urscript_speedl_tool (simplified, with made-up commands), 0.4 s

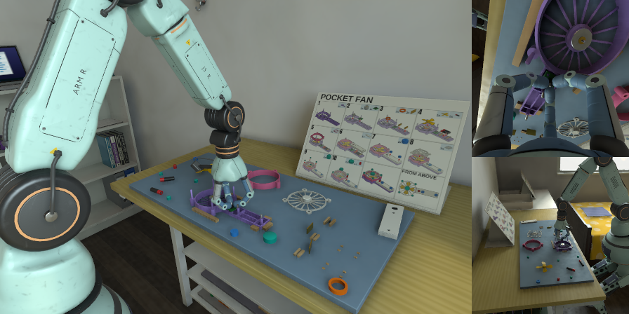R -38 409 676, 0 100 0, 68 0 73, 9, tips 0 -12 132, 11 6 133, -11 6 133. Base. Camera 441, -2 37 93, 100 6 0

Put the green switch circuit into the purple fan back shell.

speedl(in_tool([0.000, 0.000, 0.000, 0.00, 0.00, 0.00]), a=5)
rq_move(223)
set_thumb([0.000, -0.018, 0.003])
set_index([0.024, 0.009, 0.009])
set_middle([-0.024, 0.010, 0.009])
set_base([0.000, 0.000, 0.000])
